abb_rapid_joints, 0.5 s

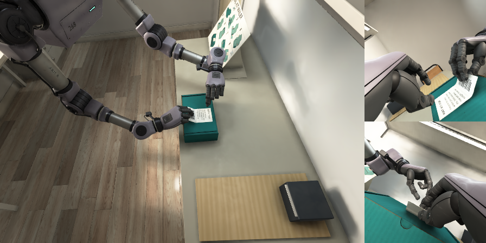R joints -5 -3 77 -67 43 65, 499 -76 893, 60 57 -56, 49 29 82, 0, tips 15 40 124, 21 52 125, 5 51 125, -12 42 56, -28 40 51. L joints 32 -3 44 -102 75 80, 575 -21 930, 10 -64 -77, -16 75 -64, 10, tips 15 -29 124, 22 -64 125, 5 -43 75, -11 -39 66, -27 -37 60. Torso joints 673. Base. Camera 671 -522 1559, -24 50 -83, 94 32 -8
T_ROB_R: MoveAbsJ [-5.3,-2.7,76.5,-67.4,43.2,64.9], vmax, fine, tool0;
T_ROB_R: g_MoveTo 0.0;
T_ROB_R: Set_thumb [15.4,40.2,123.7];
T_ROB_R: Set_index [20.9,52.4,124.7];
T_ROB_R: Set_middle [5.0,50.6,125.1];
T_ROB_R: Set_ring [-11.7,42.1,56.0];
T_ROB_R: Set_little [-27.7,39.7,50.8];
T_ROB_L: MoveAbsJ [31.7,-2.8,43.8,-102.3,74.7,79.9], vmax, fine, tool0;
T_ROB_L: g_MoveTo 9.7;
T_ROB_L: Set_thumb [14.7,-28.7,124.2];
T_ROB_L: Set_index [21.9,-63.5,125.4];
T_ROB_L: Set_middle [5.0,-43.3,74.6];
T_ROB_L: Set_ring [-11.2,-39.5,66.1];
T_ROB_L: Set_little [-27.0,-37.4,59.8];
Set_torso [672.6];
Set_base [0.0,0.0,0.0];

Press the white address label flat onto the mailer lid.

T_ROB_R: MoveAbsJ [-5.2,-2.7,76.4,-67.3,43.3,64.8], vmax, fine, tool0;
T_ROB_R: Set_thumb [16.4,47.6,121.3];
T_ROB_R: Set_index [21.0,48.5,124.0];
T_ROB_R: Set_middle [5.0,46.4,123.0];
T_ROB_R: Set_ring [-11.6,42.2,55.9];
T_ROB_R: Set_little [-27.4,39.8,50.7];
T_ROB_L: MoveAbsJ [38.2,-5.4,24.5,-99.6,71.1,67.4], vmax, fine, tool0;
T_ROB_L: g_MoveTo 9.8;
T_ROB_L: Set_thumb [15.1,-28.1,124.4];
T_ROB_L: Set_index [21.8,-63.7,125.5];
T_ROB_L: Set_middle [5.0,-43.5,75.2];
T_ROB_L: Set_ring [-11.3,-39.4,66.2];
T_ROB_L: Set_little [-27.1,-36.9,59.4];
Set_base [0.0,-0.1,0.0];
